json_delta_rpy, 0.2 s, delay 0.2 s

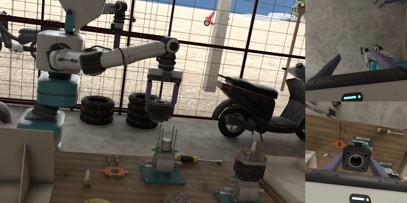R 473 -451 288, -1 0 -100, 100 1 -1, 92. L 325 298 416, 0 0 -100, 0 -100 0, 128. Base. Camera 189 -1716 638, 19 95 -24, 98 -16 14

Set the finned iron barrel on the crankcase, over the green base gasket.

{"right": {"position": {"x": 13.8, "y": -0.5, "z": -8.8}, "grip": 0.55}}
